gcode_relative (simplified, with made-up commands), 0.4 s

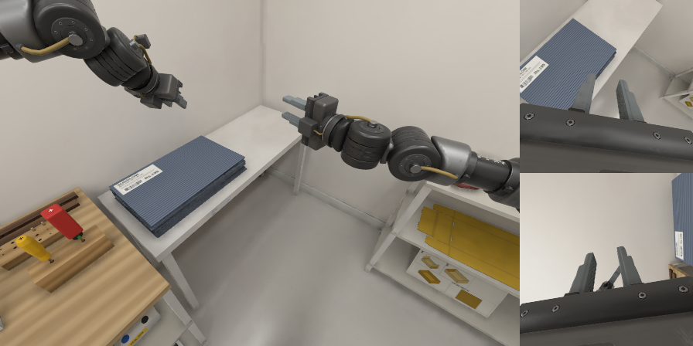R 644 -18 456, 73 68 -2, -1 -1 -100, 32. L 679 285 441, 70 -7 -71, -12 -99 -2, 32. Base. Head 5 42. Camera 133 7 697, 74 7 -67, 9 -100 0

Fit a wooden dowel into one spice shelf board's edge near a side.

T1 G91 G1 X-0.3 Y0.6 Z0.1
M100 (base) 31.6 3.9 14.8
